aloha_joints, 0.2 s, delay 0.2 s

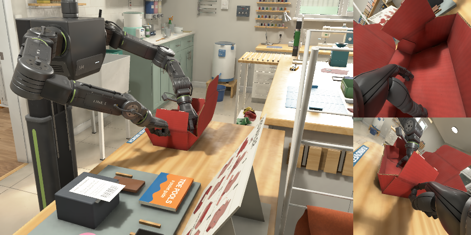R joints 74 60 -102 107 82 -21 -10, 491 -165 53, 10 14 -98, 57 80 18, 0, tips 28 65 79, 24 91 103, 4 34 54, -8 31 49, -19 31 46. L joints 64 33 -89 90 62 -40 10, 531 36 14, 1 -1 -100, -60 80 -1, 71, tips 13 3 104, 20 -79 106, 5 -81 104, -8 -34 54, -18 -33 49. Torso joints 759. Base. Camera 879 -1169 535, -29 89 -34, 95 31 2
[1.121, 0.577, -1.547, 1.578, 1.080, -0.704, 0.176, 0.88, 0.013, 0.003, 0.104, 0.020, -0.079, 0.106, 0.005, -0.081, 0.104, -0.008, -0.034, 0.054, -0.018, -0.033, 0.049, 1.294, 1.054, -1.778, 1.869, 1.431, -0.373, -0.178, 0.00, 0.028, 0.065, 0.079, 0.024, 0.091, 0.103, 0.004, 0.034, 0.054, -0.008, 0.031, 0.049, -0.019, 0.031, 0.046, 0.759, 0.000, 0.000, 0.000]

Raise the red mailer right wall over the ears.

[1.102, 0.566, -1.560, 1.546, 1.080, -0.687, 0.159, 0.84, 0.012, 0.000, 0.104, 0.020, -0.080, 0.106, 0.005, -0.080, 0.105, -0.008, -0.034, 0.055, -0.017, -0.033, 0.049, 1.298, 1.046, -1.775, 1.863, 1.438, -0.381, -0.179, 0.00, 0.028, 0.065, 0.079, 0.025, 0.095, 0.101, 0.004, 0.034, 0.054, -0.008, 0.032, 0.050, -0.019, 0.031, 0.046, 0.758, 0.000, 0.000, 0.000]
